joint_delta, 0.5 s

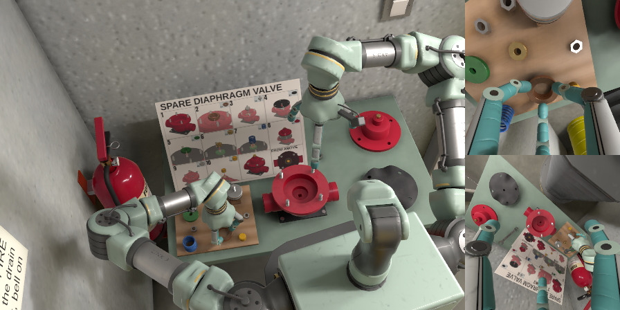R joints 115 22 -74 106 -110 135 131, 378 -64 418, 0 0 -100, 0 100 0, 142, tips 0 -82 147, 71 41 147, -71 41 147. L joints 84 45 -109 118 -130 85 -42, 410 205 37, 0 0 -100, -7 -100 0, 40, tips 0 26 145, 25 -15 145, -24 -13 145. Torso joints 384. Camera -220 238 1307, 57 -9 -82, -29 -95 -10

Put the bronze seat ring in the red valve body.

R460544527543498471523481t500513500i490494500m510494500 L517503504509512513496485t500488495i483510492m517510492
